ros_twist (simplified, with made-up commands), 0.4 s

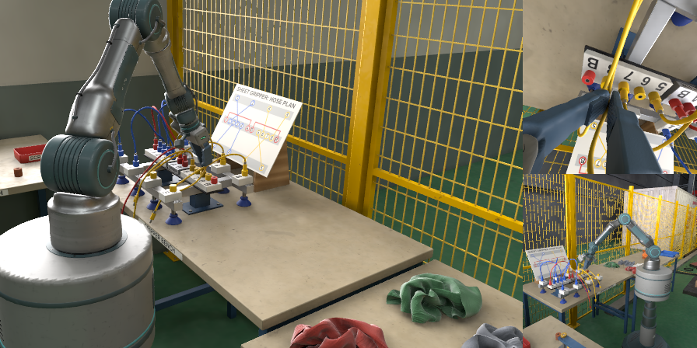R 494 464 1022, 39 12 -91, -22 97 3, 3. Base. Camera -117 -1101 1599, 44 83 -34, 89 -45 4

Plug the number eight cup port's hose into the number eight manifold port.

twist: {linear: {x: 0.000, y: 0.000, z: 0.000}, angular: {x: 0.00, y: 0.00, z: 0.00}}
gripper: {position: 0.000}
cmd_vel: {linear: {x: 0.000, y: 0.000}, angular: {z: 0.000}}
